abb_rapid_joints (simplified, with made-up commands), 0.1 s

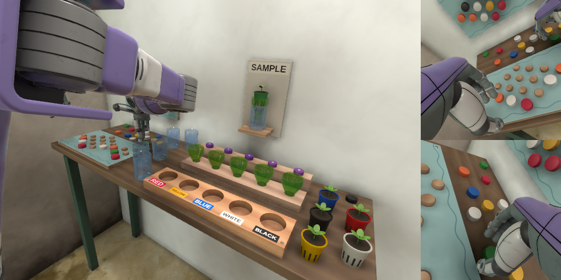R joints 98 7 -92 69 -131 51 -136, 595 104 841, 0 0 -100, 86 51 0, 37, tips 16 20 124, 24 72 126, 7 73 126, -10 40 66. L joints 115 95 -95 134 59 -57 48, 414 331 967, 0 0 -100, -100 0 0, 33, tips 15 -23 124, 24 -70 125, 6 -71 126, -10 -41 65. Torso joints 429. Base. Camera -156 -465 1189, 89 29 -36, 32 -95 4
T_ROB_R: MoveAbsJ [98.0,7.1,-91.7,69.2,-130.7,50.7,-136.1], v10, fine, tool0;
T_ROB_R: g_MoveTo 37.3;
T_ROB_R: Set_thumb [15.7,20.4,124.4];
T_ROB_R: Set_index [23.7,72.4,125.8];
T_ROB_R: Set_middle [6.5,73.0,125.7];
T_ROB_R: Set_ring [-10.0,40.4,65.9];
T_ROB_L: MoveAbsJ [114.6,94.7,-95.3,133.7,58.7,-57.5,47.9], v10, fine, tool0;
T_ROB_L: g_MoveTo 32.6;
T_ROB_L: Set_thumb [14.7,-23.2,124.4];
T_ROB_L: Set_index [23.9,-70.4,125.4];
T_ROB_L: Set_middle [5.8,-71.2,125.7];
T_ROB_L: Set_ring [-10.1,-40.6,65.5];
Set_torso [428.7];
Set_base [0.0,0.0,0.0];

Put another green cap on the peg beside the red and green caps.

T_ROB_R: MoveAbsJ [97.9,7.4,-91.7,64.0,-124.3,45.9,-146.7], v300, fine, tool0;
T_ROB_R: g_MoveTo 37.4;
T_ROB_R: Set_thumb [14.8,20.5,124.5];
T_ROB_R: Set_index [23.7,72.5,125.7];
T_ROB_R: Set_middle [6.5,73.0,125.6];
T_ROB_L: MoveAbsJ [114.6,94.7,-95.3,133.7,58.7,-57.4,48.0], v10, fine, tool0;
T_ROB_L: Set_thumb [14.9,-23.2,124.4];
T_ROB_L: Set_ring [-10.1,-40.6,65.6];
Set_base [0.1,0.1,0.0];
